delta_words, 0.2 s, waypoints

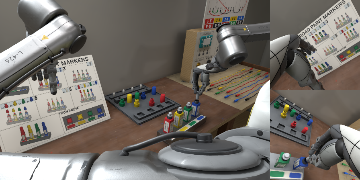R 282 375 771, 2 100 4, -39 -3 92, 3, tips 17 41 134, 26 58 135, 6 62 136, -11 46 60. L -250 256 558, 0 100 0, 61 0 -79, 104, tips 9 10 133, 25 -112 135, 7 -113 135, -11 -113 131. Base. Camera 530, 1 44 90, 100 -3 0

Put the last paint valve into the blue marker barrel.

R down 4 tipaway 0 close 3t501508498i500497499m500494497r500500500 L right 1 tipaway 0 B500500500
